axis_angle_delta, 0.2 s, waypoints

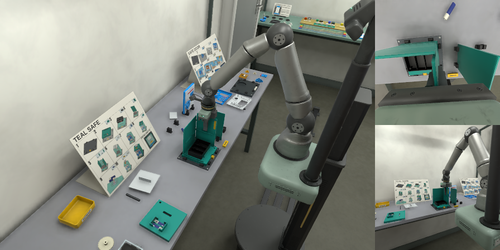R 448 69 127, 0 0 -100, 0 -100 0, 3. Camera 50 1105 989, 35 -71 -61, -89 -46 3

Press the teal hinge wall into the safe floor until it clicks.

position: 0.2 0.0 -0.6; rotation: -0.92 0.05 -0.39 0.1; gripper: 0.0
